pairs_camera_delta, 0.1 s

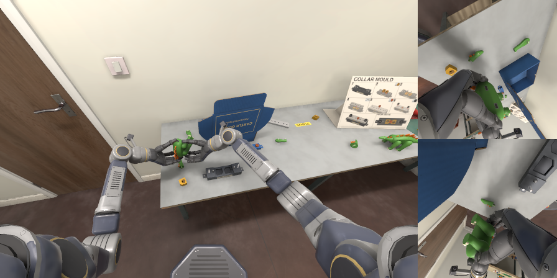R -108 43 710, -99 -7 10, 4 66 75, 78, tips 15 1 124, 21 94 125, 4 94 125, -12 95 121, -28 98 106. L -153 41 717, 89 -38 24, -3 -60 -80, 95, tips 15 10 124, 22 -101 126, 4 -98 126, -13 -100 123, -28 -97 106. Base. Head 0 49. Camera 1528, 0 -66 -75

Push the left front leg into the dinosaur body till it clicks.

R: position x=+0 y=+0 z=+0 grip=-18 thumb thumb_x=+0 thumb_y=+1 thumb_z=+0 index index_x=+0 index_y=-6 index_z=+0 middle middle_x=+0 middle_y=-5 middle_z=+0 ring ring_x=+0 ring_y=-5 ring_z=+0 little little_x=+0 little_y=-5 little_z=+2 | L: position x=+0 y=+0 z=-1 rotation rx=+0.0 ry=+0.1 rz=+0.0 grip=-15 thumb thumb_x=+0 thumb_y=-29 thumb_z=+4 index index_x=-1 index_y=+16 index_z=+3 middle middle_x=+1 middle_y=+14 middle_z=-1 ring ring_x=+0 ring_y=+5 ring_z=+1 little little_x=+0 little_y=+0 little_z=+0 | base forward=+0 left=+0 turn_left=+0.0 | head pan=+0.1 tilt=+0.1
